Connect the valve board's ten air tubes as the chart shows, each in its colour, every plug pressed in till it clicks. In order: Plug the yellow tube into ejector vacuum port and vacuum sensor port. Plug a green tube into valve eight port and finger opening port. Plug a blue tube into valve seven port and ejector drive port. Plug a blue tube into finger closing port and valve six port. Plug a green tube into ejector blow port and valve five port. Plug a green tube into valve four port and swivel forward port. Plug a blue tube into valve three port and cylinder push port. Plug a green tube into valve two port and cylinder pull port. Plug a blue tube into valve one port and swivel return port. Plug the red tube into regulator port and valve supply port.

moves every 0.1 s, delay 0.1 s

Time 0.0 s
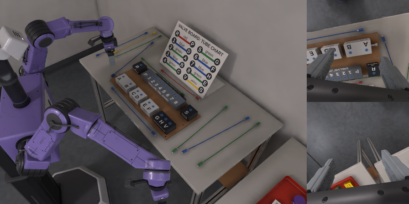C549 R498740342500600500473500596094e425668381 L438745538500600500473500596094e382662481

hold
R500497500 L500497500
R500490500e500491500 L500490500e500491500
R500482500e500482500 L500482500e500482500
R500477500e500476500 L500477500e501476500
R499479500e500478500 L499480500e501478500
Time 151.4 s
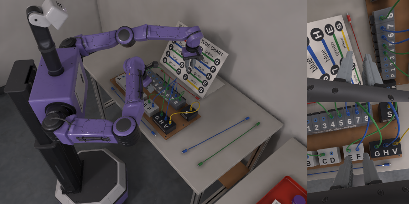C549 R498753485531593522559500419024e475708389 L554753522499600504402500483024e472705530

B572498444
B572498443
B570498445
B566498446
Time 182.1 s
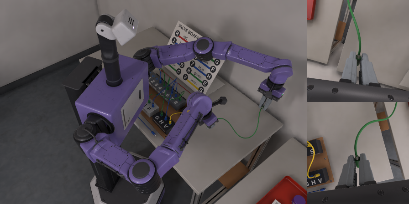C549 R558743425541588524551499414012e487706345 L619743445488598487428500569012e555698496

R505496519514502477500 L481496475487493511500
R505497517512502479500 L483497477488494510500
R503498513510501484500 L486499482490495508500
hold
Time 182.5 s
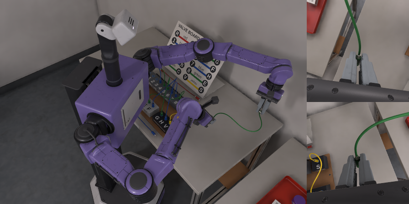C549 R560742431560573533549499413012e485713341 L614742438479594474423501564012e555699497

R501499504
R500500502501500498500
hold
hold
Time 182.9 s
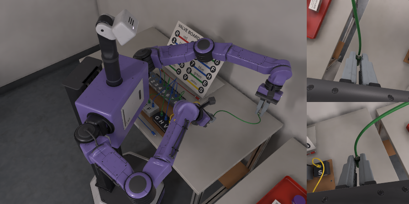C549 R560742432563569535549500413012e484715340 L613742436477593471422501563012e556700498

hold
hold
B499500502
B496500509
B491500519
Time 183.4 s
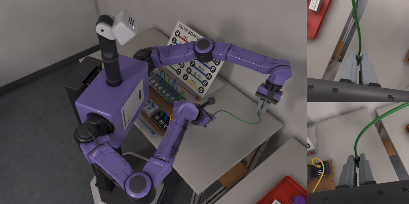C549 R560742432563569535549500413012e485715341 L613743437477593471422501563012e555700499

B486500530
R499499503 L498498503 B481499540
L498498503 B477499550
R499499502 B472499558
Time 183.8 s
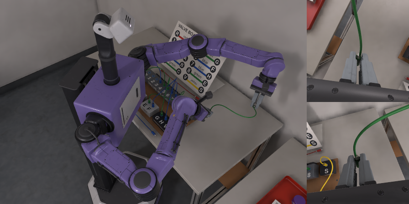C549 R557742445559569541557500418012e490715348 L608743454480593469417501555012e543700514

L499499502 B469498564
R498499501 B466498572
B463497579
L499499501 B461497582
